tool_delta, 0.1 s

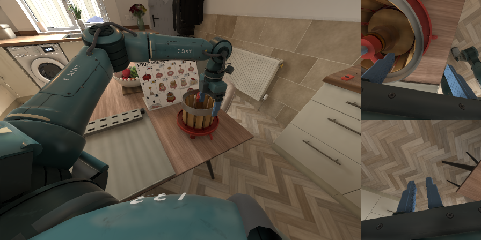R 430 230 121, 0 100 0, -90 0 43, 20. L 115 302 410, 0 100 1, 36 1 -93, 94. Base. Head 26 43. Camera 506, 0 68 73, 100 0 0

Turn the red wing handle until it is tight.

R500500500 L476476500499500496500 B500500500 E499500
